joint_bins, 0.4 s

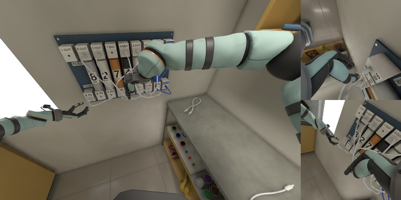R joints 117 36 -88 97 -95 52 -141, 418 121 1244, -16 18 -97, 75 66 0, 0, tips 8 50 94, 18 25 95, 5 38 54. L joints 38 89 -66 82 -3 42 -107, 520 450 1077, 82 -53 20, -5 28 96, 25, tips 13 -20 104, 18 -59 105, 3 -58 105. Torso joints 361. Base. Head 4 38. Camera 95 8 1503, 77 5 -64, 7 -100 0

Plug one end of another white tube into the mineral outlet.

128 128 128 128 128 128 127 0 124 111 141 124 147 146 128 131 125 72 172 149 191 179 116 75 80 128 128 128 128 128 128 128 128 128 128 128 128 128 128 128
